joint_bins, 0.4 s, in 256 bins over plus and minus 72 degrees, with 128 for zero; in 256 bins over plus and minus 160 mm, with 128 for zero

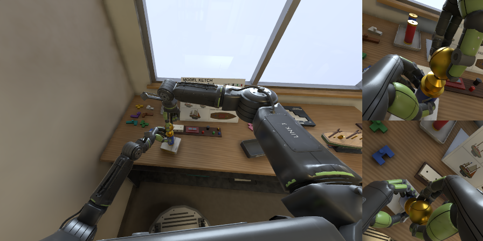R joints 85 9 -94 74 78 -83 75, 500 19 183, -47 6 -88, 87 -14 -47, 36, tips 16 21 124, 24 72 125, 6 72 125, -10 40 62, -21 40 56. L joints 10 18 -27 102 31 -40 55, 499 27 106, 15 -80 -59, -98 -17 -1, 33, tips 16 -23 124, 21 -71 126, 4 -70 125, -12 -65 122, -28 -67 110. Torso joints 462. Base. Head -5 48. Camera 101 -7 670, 67 -6 -74, -9 -100 0

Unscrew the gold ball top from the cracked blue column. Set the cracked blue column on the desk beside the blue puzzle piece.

128 124 129 119 139 137 31 57 128 131 127 128 127 128 128 127 128 128 128 126 128 128 126 128 128 128 128 128 128 128 47 127 129 128 128 129 128 128 128 128 128 128 128 128 128 128 127 128 128 128 128 128
